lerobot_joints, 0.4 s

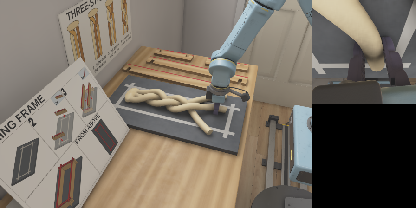R joints -8 32 1 126 -8 25 -9, 459 57 32, -1 0 -100, 21 -98 0, 23. Torso joints 498. Base. Camera 387 884 687, 27 -74 -62, -94 -35 0
{"j1.pos": -7.5, "j2.pos": 32.5, "j3.pos": 0.8, "j4.pos": 126.1, "j5.pos": -7.7, "j6.pos": 25.2, "j7.pos": -9.0, "grip.pos": 32, "t1.pos": 498.4, "forward.pos": 0.0, "left.pos": 0.0, "turn_left.pos": 0.0}

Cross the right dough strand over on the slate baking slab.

{"j1.pos": -7.4, "j2.pos": 32.6, "j3.pos": 0.9, "j4.pos": 126.0, "j5.pos": -7.7, "j6.pos": 25.3, "j7.pos": -9.1, "grip.pos": 53, "t1.pos": 498.3, "forward.pos": 0.0, "left.pos": 0.0, "turn_left.pos": 0.0}
